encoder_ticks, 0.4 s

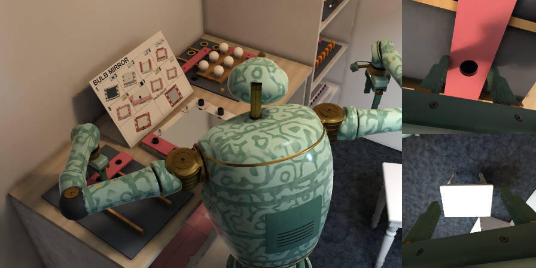R joints 109 116 -77 114 -131 130 -116, 296 -564 911, 0 1 -100, 93 -36 -1, 90. L joints 119 94 -105 115 121 -106 -4, 414 476 820, 1 0 -100, 86 52 1, 57. Torso joints 170. Base. Camera -761 482 2029, 69 -24 -68, -37 -93 -5
3283,3363,1174,3350,560,3528,725,90,3403,3118,858,3362,3429,847,2004,57,170,0,0,2048

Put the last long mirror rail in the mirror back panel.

3283,3362,1173,3349,560,3527,725,90,3413,3099,902,3381,3493,777,2076,47,170,0,0,2048
